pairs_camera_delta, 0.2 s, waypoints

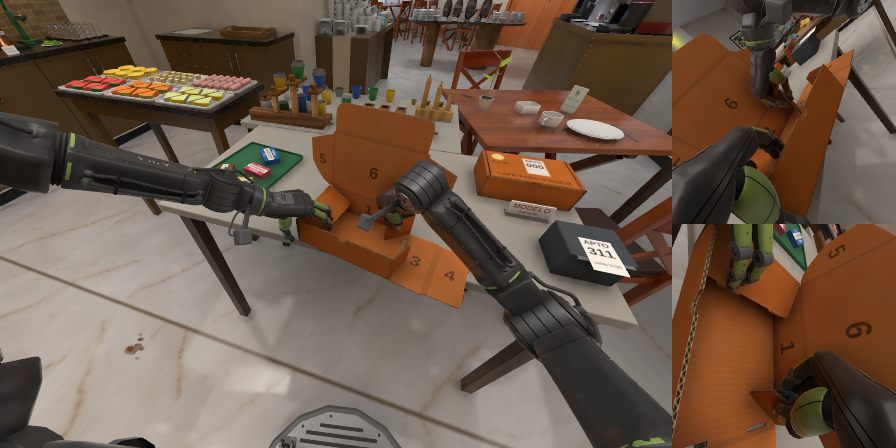R 146 4 607, 34 61 72, -40 -60 69, 0, tips 16 41 123, 23 53 125, 6 51 123, -10 43 56, -22 42 50. L -65 15 599, 23 53 81, -93 38 2, 82, tips 15 2 124, 23 -96 125, 7 -95 125, -10 -40 66, -21 -39 59. Base. Head 6 45. Camera 1283, 0 -71 -71

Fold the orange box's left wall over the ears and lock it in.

R: position x=+0 y=+7 z=+6 rotation rx=-1.0 ry=-0.2 rz=+0.1 thumb thumb_x=+5 thumb_y=+37 thumb_z=-22 index index_x=-4 index_y=-19 index_z=-10 middle middle_x=-2 middle_y=-16 middle_z=-9 ring ring_x=+0 ring_y=-1 ring_z=+0 little little_x=+1 little_y=-1 little_z=+2 | L: position x=-7 y=-7 z=+14 rotation rx=-2.6 ry=+3.2 rz=+12.6 grip=-4 thumb thumb_x=+0 thumb_y=-4 thumb_z=+0 index index_x=+0 index_y=+3 index_z=+0 middle middle_x=+0 middle_y=+3 middle_z=+0 ring ring_x=+0 ring_y=+0 ring_z=-1 little little_x=+0 little_y=+0 little_z=+0 | base forward=+0 left=+0 turn_left=+0.0 | head pan=-0.1 tilt=+0.0
